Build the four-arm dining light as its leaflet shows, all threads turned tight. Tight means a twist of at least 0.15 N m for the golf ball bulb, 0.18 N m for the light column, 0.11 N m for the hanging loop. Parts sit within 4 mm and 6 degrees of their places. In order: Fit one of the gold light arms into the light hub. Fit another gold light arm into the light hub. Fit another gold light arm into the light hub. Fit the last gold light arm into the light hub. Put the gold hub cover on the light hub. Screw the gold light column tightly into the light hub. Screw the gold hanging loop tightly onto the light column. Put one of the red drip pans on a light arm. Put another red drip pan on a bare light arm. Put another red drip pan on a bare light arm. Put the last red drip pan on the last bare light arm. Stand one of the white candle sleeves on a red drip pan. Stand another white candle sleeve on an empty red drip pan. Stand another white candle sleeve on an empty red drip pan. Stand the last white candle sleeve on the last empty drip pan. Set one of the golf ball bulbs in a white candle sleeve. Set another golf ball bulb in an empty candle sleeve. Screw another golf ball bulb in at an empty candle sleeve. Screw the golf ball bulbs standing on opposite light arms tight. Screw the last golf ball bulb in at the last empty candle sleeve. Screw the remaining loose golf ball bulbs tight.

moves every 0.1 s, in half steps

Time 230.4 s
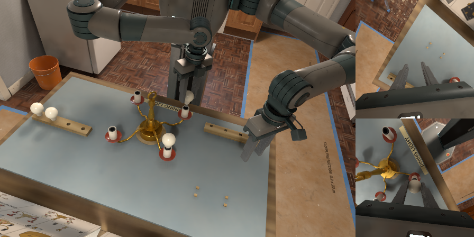C547 R524652417500600500583500556042e440587428 L571649354500600500410500455044e640582404

R499512502
R499512502
R499512504
R499512502
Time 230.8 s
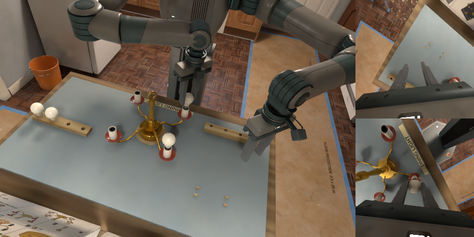C547 R524655417500600500583500556042e440589429 L571649354500600500410500455044e640582404

R499512504
R499512502
hold
R499498502
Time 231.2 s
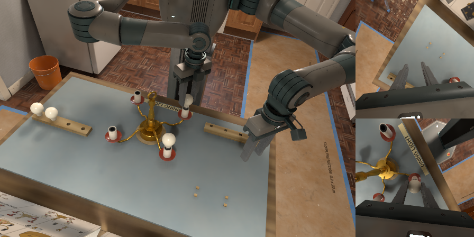C547 R524656417500600500583500556042e440590429 L571649354500600500410500455044e640582404

hold
hold
hold
hold
hold
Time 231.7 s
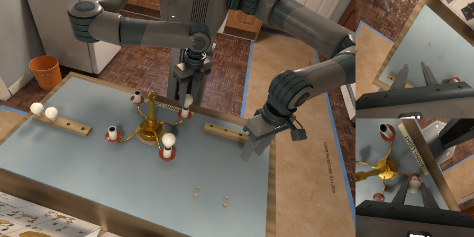C547 R524656417500600500583500556042e440590429 L571649354500600500410500455044e640582404

R499498502500500500520
hold
hold
hold
R499492504
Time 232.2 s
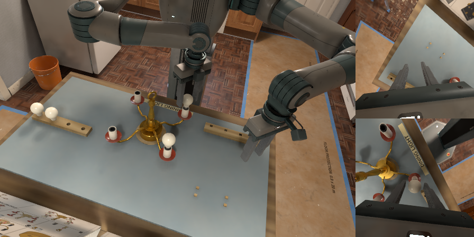C547 R524656417500600500583500556062e440590429 L571649354500600500410500455044e640582405

R499474504
R499456504
R499442502
R493442504500498500500
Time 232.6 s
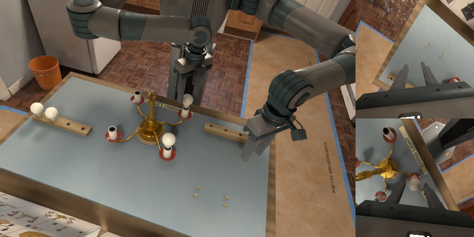C547 R524650417500600500583500556062e440586428 L571649354500600500410500455044e640582404

R478454509500492500500
R453470516500484500500
R425482522500476500500
R400490528500468500500
